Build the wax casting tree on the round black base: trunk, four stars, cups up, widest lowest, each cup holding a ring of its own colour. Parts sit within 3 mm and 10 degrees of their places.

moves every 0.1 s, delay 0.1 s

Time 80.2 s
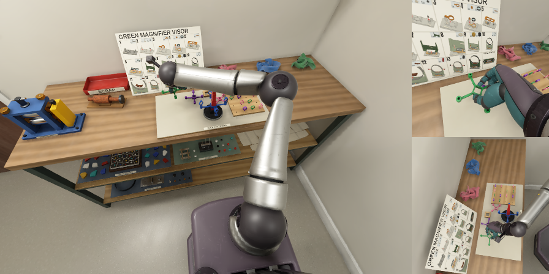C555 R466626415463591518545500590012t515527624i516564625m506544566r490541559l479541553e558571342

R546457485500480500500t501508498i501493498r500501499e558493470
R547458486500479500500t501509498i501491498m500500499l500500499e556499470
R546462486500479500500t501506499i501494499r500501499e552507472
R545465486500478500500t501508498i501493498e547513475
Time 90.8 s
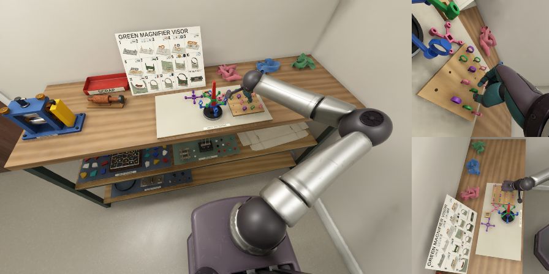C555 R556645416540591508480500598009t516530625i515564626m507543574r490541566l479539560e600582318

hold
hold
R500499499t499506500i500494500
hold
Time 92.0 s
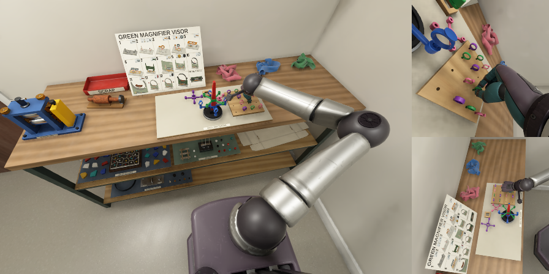C555 R556646416540591508480500598000t515541624i517552625m507543573r490541565l479539559e600582317

R492457498m500500497r500500497e494482496
R484453497m500500497r500500497l501500498e490480499
R476453496m500500497l500500498e486478502
R466454494501500500500m500500497r500500497l500500498e481477506
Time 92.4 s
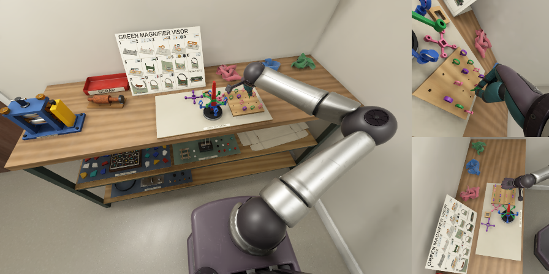C555 R553632415540591508480500598000t515542624i517551626m507544569r490541561l479539556e597575317

R457456493502500499500m500500497l500500498e477477509
R449460491m500500497r500501497l500501498e473478513
R445463491502500499500m500500497l500501498e469479515
R443467491m500501498l500501498e467481516
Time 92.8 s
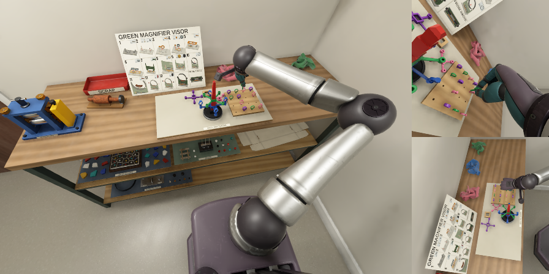C555 R539617413540591510480498598000t515542624i517551626m507544565r491541558l479540553e589567320

R442470491502500500500m500501498r499501499e465482517
R440474490m500501499r499501499l500501499e462484518
R438481490502500500500e461487519
R440494490502500500500r500501499e461493521
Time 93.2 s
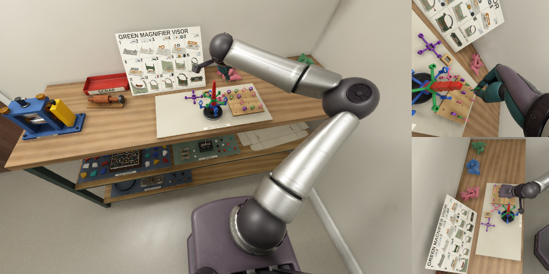C555 R519607411540591512480496598000t515542624i517551626m507545563r490542557l478541551e576562326

R444508491502500500500e463499522
R457522493e472505520
R470529495e481509517
R485531497e490510512
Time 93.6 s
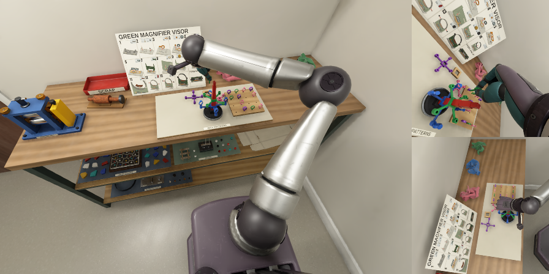C555 R501610408541590513480495598000t515542624i517551626m507545563r490543556l478542551e566562333

R493526498e496509509
R498517498
hold
hold
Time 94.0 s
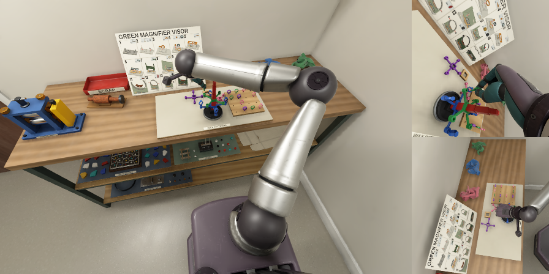C555 R498619408541590513480495598000t515542624i517551626m507545563r490543556l478542551e565564335

R501500499
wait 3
R501499499
hold
hold
R502500499501500501500
R502501499502500503500
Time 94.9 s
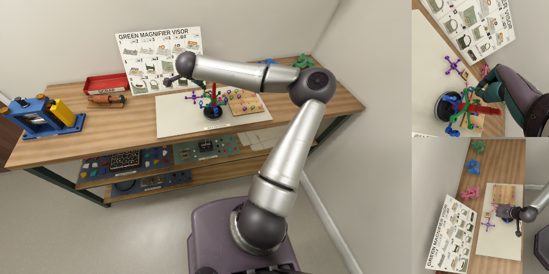C555 R498619408540591513480495598000t515542624i517551626m507545563r490543556l478542551e565564335

R503503499502500505500
R503504499502500506500
R503504499502500505500
R502504499
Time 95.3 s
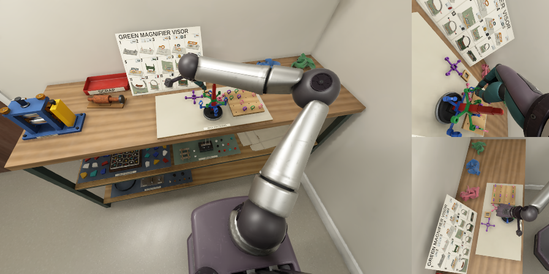C555 R499620408536592515481491598000t515542624i517551626m507545563r490543556l478542551e568565334

R501503499
R501503499
R500503499
R500503499
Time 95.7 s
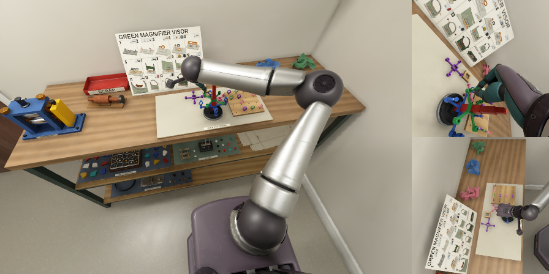C555 R499622408534593516481490598000t515542624i517551626m507545563r490543556l478542551e569566334

R500503499
R501503499
R501503499
R500503498
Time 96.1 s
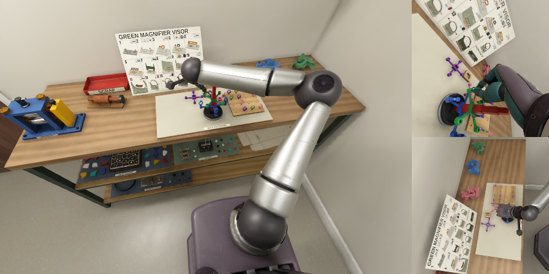C555 R499623408534593516481490598000t515542624i517551626m507545563r490543556l478542551e569566334

R500502498
hold
hold
hold
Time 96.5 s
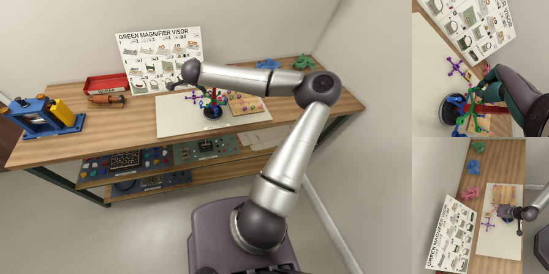C555 R499624408534593516481490598000t515542624i517551626m507545563r490543556l478542551e569566335

Rt501504499i500497499m500499505r500499504l501498502
Rt500499500i499501500m500498507l501498505
Rt500487500i498513500m500498508r500498507l501498505
Rt500489500i498514500m500500506r500500504l500499503
Rt500491500i499510500r500501503l500500502
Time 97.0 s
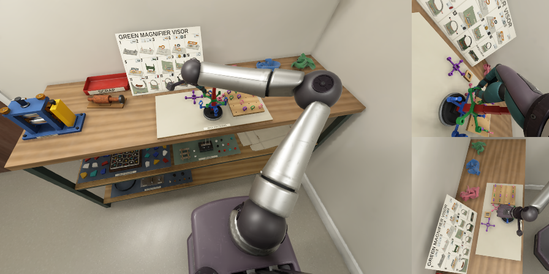C555 R499624408534593516481490598000t515535624i516558626m507543571r490541562l479539556e569566335

Rr500500502l500500502
Rm499500501
Rl500500502
R500494499r500499501
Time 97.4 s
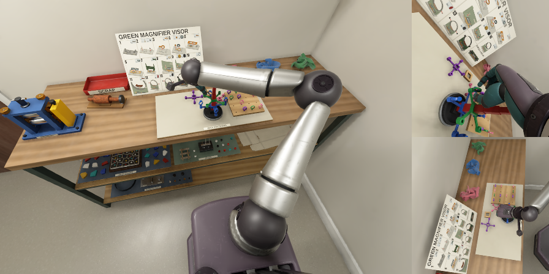C555 R499624408534593516481490598009t515529624i516564626m506543573r490541564l479539558e569566335

R498485498m500500501e499498499
R497474498r500499501e498494497
R498465498r500500501e497491495
R505463502499500501500e501491492
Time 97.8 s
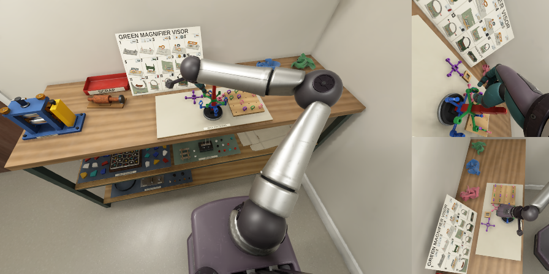C555 R498619407534593516481490598010t515529624i516564626m506543574r490540566l478539559e568564334

R518465510498500502500e510496491
R532476520497499504500e519503491
R545490529497499505500e527512493
R552507533496499506500e531521496
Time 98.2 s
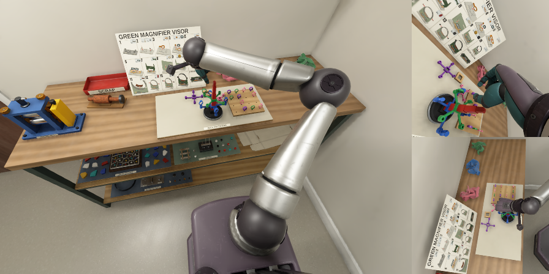C555 R504608411531594514480492598010t515529624i516564626m506543574r490540566l478539559e573564331

R554521534496499507500e532529499
R552531533495499508500e530533501
R550537531496499508500e527535502
R548539530496499507500e523536503
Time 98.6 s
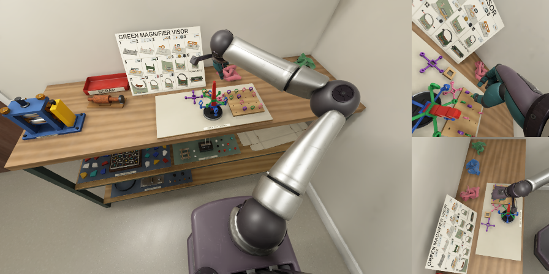C555 R522615423523597509480496598010t515529624i516564626m506543574r490540566l478539559e583574331

R547541529496499506500e519537504
R543540527496499505500e515536505
R536539523497499505500
R526535516
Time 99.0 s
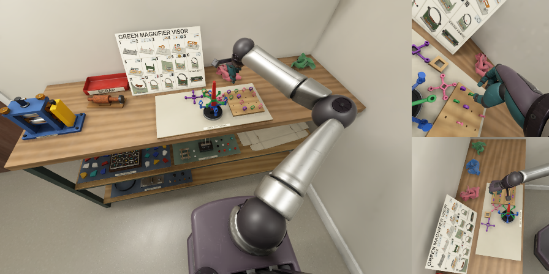C555 R537629433516599504479499598010t515529624i516564626m506543574r490540566l478539559e589586332

R515531509
R506522503
R501512500500500500500
hold
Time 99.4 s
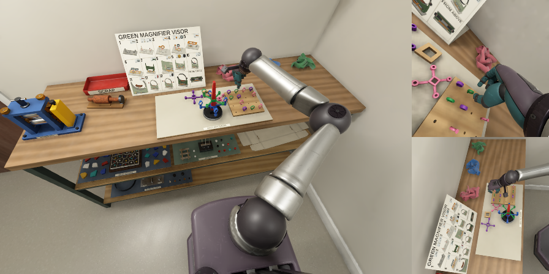C555 R542640436514599503478500598010t515529624i516564626m506543574r490540566l478539559e590591332

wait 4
R499499499
hold
hold
R499506499
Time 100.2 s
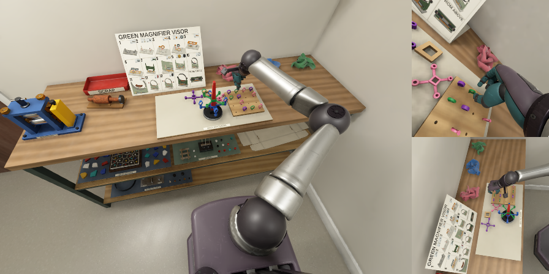C555 R542640436514599503478500598010t515529624i516564626m506543574r490540566l478539559e590591333

R500513499e501509502
R500519499500501500500e502513502
R500519499
R500513499
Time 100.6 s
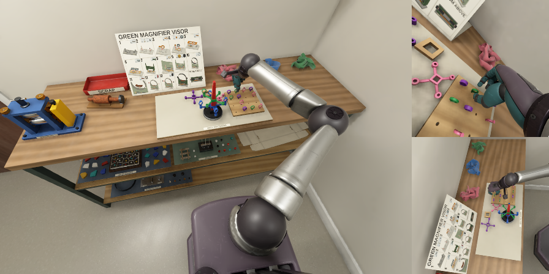C555 R542646436514599503479500598010t515529624i516564626m506543574r490540566l478539559e591594333

hold
hold
Rt500505500i500494500
hold
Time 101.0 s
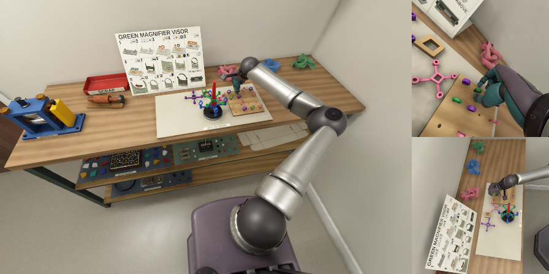C555 R542647436514599503479500598008t515530624i516563626m506543574r490540566l478539559e591595333

Rt500505500i500493500
Rt500505500i501493500
Rt500504500i501493500
Rt500504500i501494499
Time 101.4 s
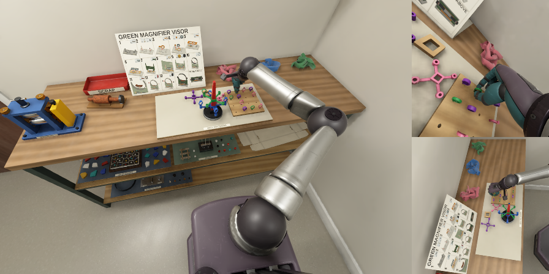C555 R542647436514599503479500598000t515537624i516555626m506543574r490540566l478539559e591595333

R499497499t500505500
R499490498t500505500
R497481496500499500500t500502499i500497499
R489473488501496501500t500506497i501493497m500500498r500500499l500500499
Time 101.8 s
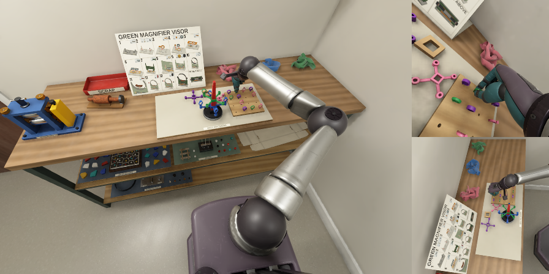C555 R542645436514599503479500598000t515538625i517550625m506543575r490540566l478539559e591593333

R479469478501492501500t501509496i502490496m500500497r500500497l501500497e505486491
R471466469502489500500m500500497e507486488
R467464465502487500500t501512497i501492497m500500497r500500497l501501497e506485488
R464462463502486500500m500500497r500500497l501501498e505484488
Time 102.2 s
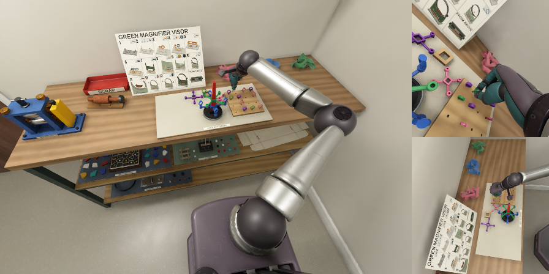C555 R533634428513599507468498595000t514537625i518546624m506543571r490540563l479539556e593588329

R464462462502486500500m500500497r500500497l500500498e503482489
R464463463502486500500m500500497r500500497l500500498e502484491
R467466466502487500500m500500497r500500497l500500498e501487493
R474477473501490501500m500500497l500501498
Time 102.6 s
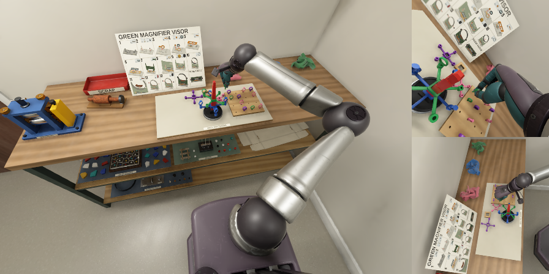C555 R521622416512599511453495588000t514538625i517547624m506543567r491540559l479540553e594583326

R483489481500493500500m500500497r500501498l500501498
R491498489
Rm500501498r499501499l500501499
Rr499501499l500501499
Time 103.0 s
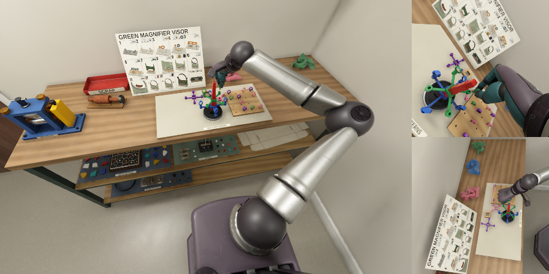C555 R517619411511599512448495585000t514538625i517547624m506544564r490541557l478541552e594581325

R500499499m500501499
Rr500501499
Rr500501499
R499501500499500500500r500502499
R498503501498500498500
R498505501496500497500
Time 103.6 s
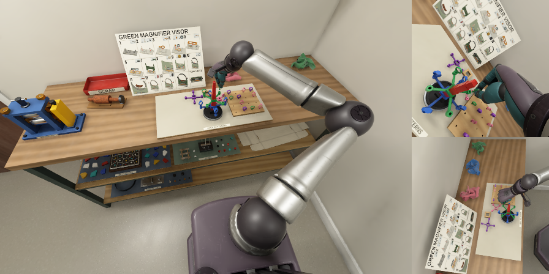C555 R516620411511599511448497585000t514538625i517547624m506545563r490543556l478542551e593582326

R498506501496500497500
R499505501
R499504500
R500503499
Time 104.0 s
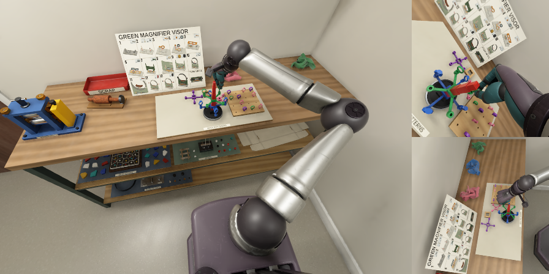C555 R516622412514599507448501585000t514538625i517547624m506545563r490543556l478542551e591581327

R500503499
R500503499
R500504499
R500504499
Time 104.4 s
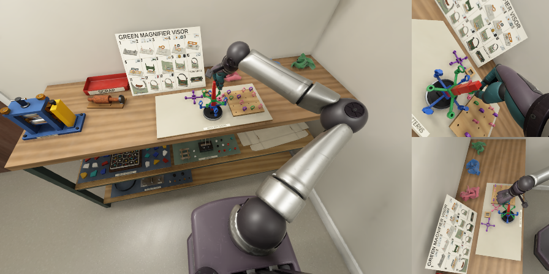C555 R516623412514599507448501585000t514538625i517547624m506545563r490543556l478542551e591581327

R500504499
R500503499
R499502499
hold
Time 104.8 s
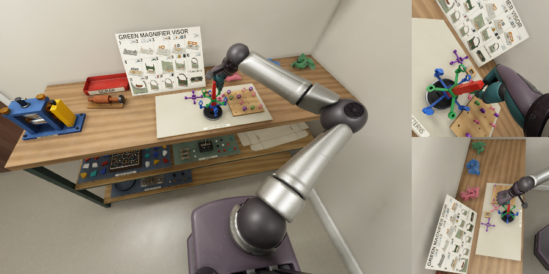C555 R516624412514599507448501585000t514538625i517547624m506545563r490543556l478542551e592582327

hold
R500500499
hold
hold
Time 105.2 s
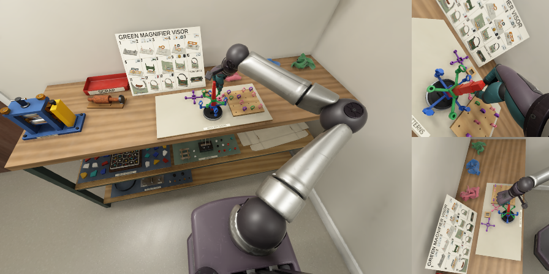C555 R516624412514599507448501585000t514538625i517547624m506545563r490543556l478542551e592582327

hold
hold
Rt502510497i501495498m500500501r500499501l500499501
Rt501505499i500499500m500499505r500500503l501498503
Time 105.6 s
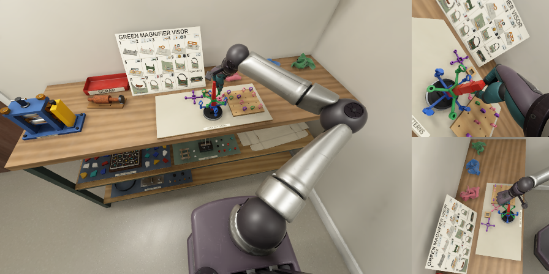C555 R516625412514599507448501585000t514538625i517548624m506545563r490543556l478542551e592582327

Rt500498500i499505501m500498507r500499504l501498505
Rt500488500i498512501m500499507r500498507l500499503
Rt501492499i498515501m500500506
Ri499513500r500500503l500500503
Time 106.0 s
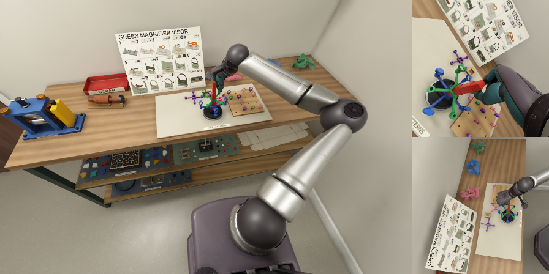C555 R516625412514599507448501585005t515530625i516557626m506543572r490541563l478540555e592582327

Ri499507500r500500502
Rm500500501r500500502
R500498499l500500502
R499491499r500499501e498500501
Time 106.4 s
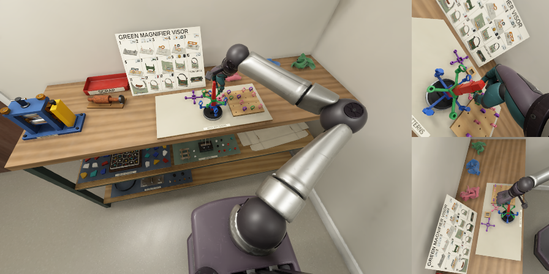C555 R516624412514599507448501585009t515529624i515564626m506543574r490541565l478540558e592582327

R500482498e497496500
R507476496501502498500l501500501e499490495
R519475494501505496500e503485489
R535484492502508494500e511485480
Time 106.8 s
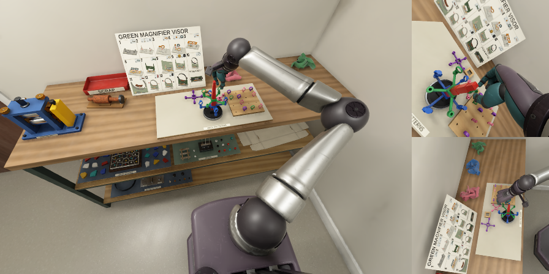C555 R518618411516598508450501586010t515529624i515564626m506543574r490540566l479539560e592579326

R547496491503510493500e517489474
R553512490504512492500e520493471
R554525489504513491500e519496472
R551535490504513491500e518499475
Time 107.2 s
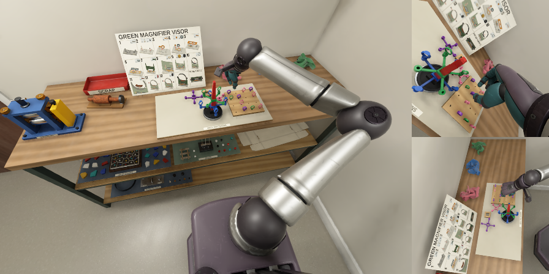C555 R535620408525596509461502592010t515529624i515564626m506543574r490540566l479539560e597576317

R549539490504513491500e516502479
R546540491504512492500
R543538491504511492500
R533533493503508494500
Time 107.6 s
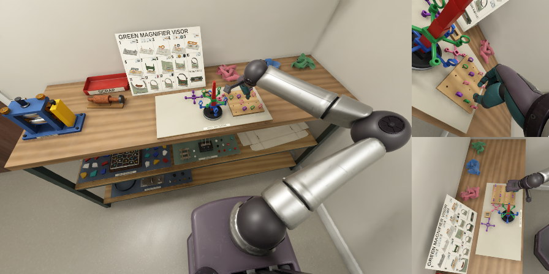C555 R551633405536593509475500597010t515529624i515564626m506543574r490540566l479539560e603577310

R521527495502505496500e507508495
R510518497
hold
hold
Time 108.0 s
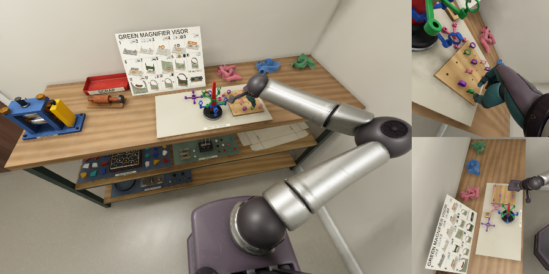C555 R557641404539592509480499598010t515529624i515564626m506543574r490540566l479539560e604579308

hold
R501506499
R502513499
R503519499
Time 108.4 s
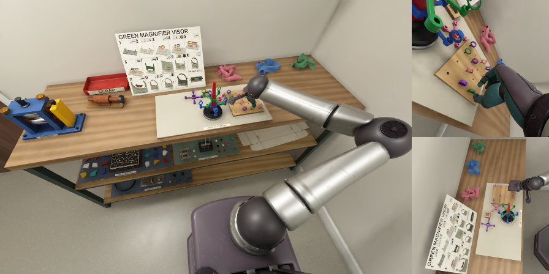C555 R558642404539591509480500598010t515529624i515564626m506543574r490540566l479539560e605580309

R503518499
R502512499
hold
hold
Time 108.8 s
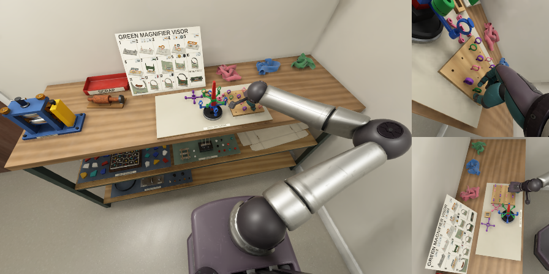C555 R559647404539591509480500598010t515529624i515564626m506543574r490540566l479539560e605581309

R500500499t500504500i501494500
hold
Rt500504501i501494500
Rt500504500i501494500
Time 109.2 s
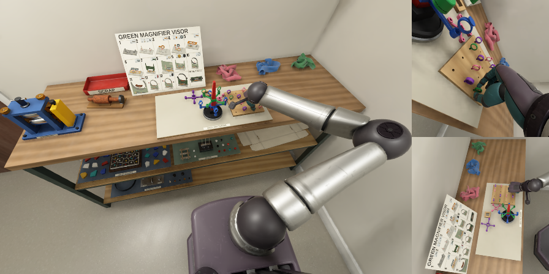C555 R559648404539591509480500598003t515533624i516558626m506543574r490540566l479539560e605582309

Rt499504500i500494500
Rt499505500i500494500
Rt500505500
Rt500505500
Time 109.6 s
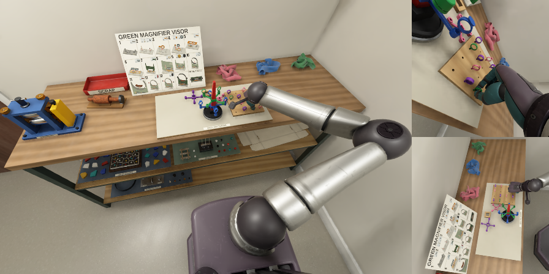C555 R559647404539591509480500598000t515538625i517551625m506543574r490540566l479539560e605582309

R499497499t500506500i500499500
R499488499t501505498i501495498l500500499e499497499
R497477497t501509497i502489497m500500497r500500497l500500497e498492497
R490469493500498500500t501509496i502489496e497487494
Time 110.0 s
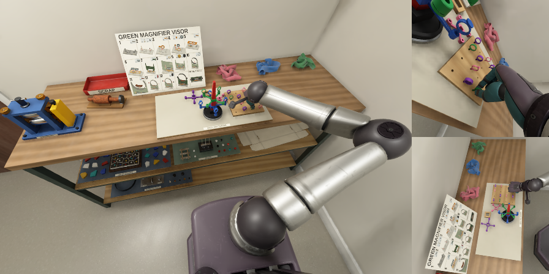C555 R558645404539591508480500598000t515540624i517551625m506544573r490540565l479539559e605581309

R480464487500494500500t501507497i501492497m500500497r500500497l501500497e496483492
R467463479501490500500m500500497r500500497l501501498e495481491
R457462472501488500500i501492497m500500497r500500497l500500498e495481490
R451463468502487500500t501508498m500500497r500500497l500500498e494482492
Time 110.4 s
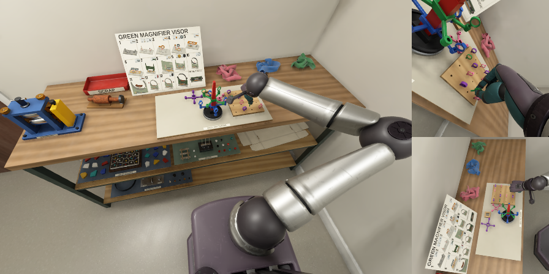C555 R549632399538591513471499596000t515540624i517550625m506544569r490540561l479540555e604574305

R448464467501486500500t501509497m500500497r500500497l500500498e493483494
R447465469501484500500i501491497m500500497l500501498e492485498
R445467471501483500500m500500497r500501498l500501498e490487503
R441471477502483501500m500500497l500501498e486488511
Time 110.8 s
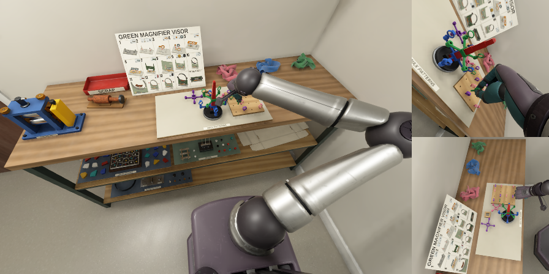C555 R531620389536591521454497589000t515540624i517550625m506544565r490540558l479541553e601569305

R438477484502484501500m500501498e481489520
R437489497501485501500t501510497r499501499l500501499e475493532
R441500508501487500500m500501499e472498538
R454510512501490500500r500501499
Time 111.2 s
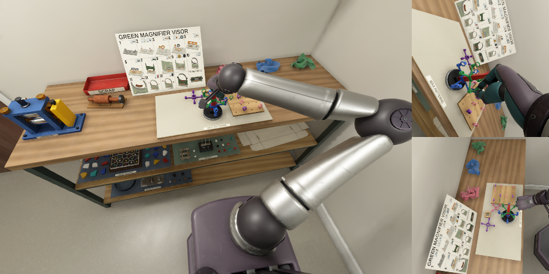C555 R510615387531591529439496579000t514539624i517549625m506545563r490541557l478542551e593566314

R469513510501493500500r500502499
R484510505501496501500
hold
hold
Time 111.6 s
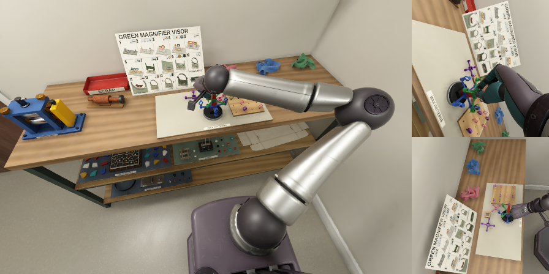C555 R502619390528591531434495575000t514539624i517549625m506545563r490543556l478542551e589567320

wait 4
R501499499
hold
hold
hold
R500500499
R500502499498500501500
R500503500496500502500
